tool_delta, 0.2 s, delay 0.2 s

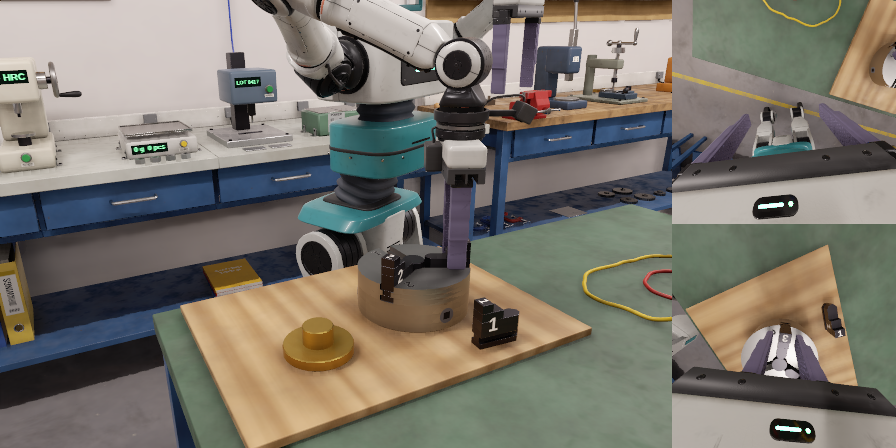R 159 299 709, 0 100 0, -6 0 -100, 41. L 335 101 1061, 0 100 0, -63 0 -78, 128. Base. Camera 394, -1 33 94, 100 3 0

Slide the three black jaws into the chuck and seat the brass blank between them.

R500500497500499500501 B500500500
